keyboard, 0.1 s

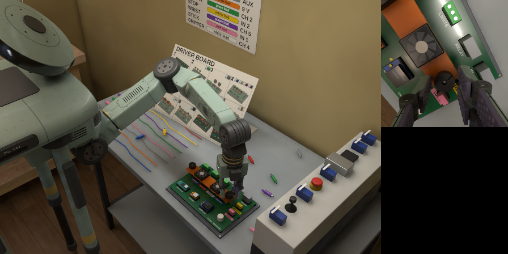R 121 913 787, 0 100 0, 98 0 18, 33. Base. Camera 995, 0 63 77, 100 0 0

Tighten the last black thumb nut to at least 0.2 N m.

-
